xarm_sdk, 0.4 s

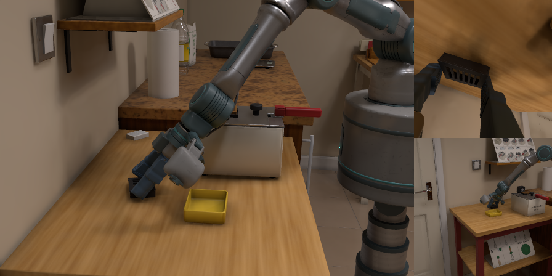R 505 660 20, 53 35 -77, -58 82 -2, 76. Camera -32 1523 473, 38 -87 -31, -91 -41 2
arm.set_servo_cartesian([505.4, 659.7, 20.2, -178.5, 39.5, -143.9])
arm.set_gripper_position(714)

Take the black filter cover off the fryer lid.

arm.set_servo_cartesian([505.2, 659.6, 19.6, -178.6, 39.6, -144.0])
arm.set_gripper_position(809)
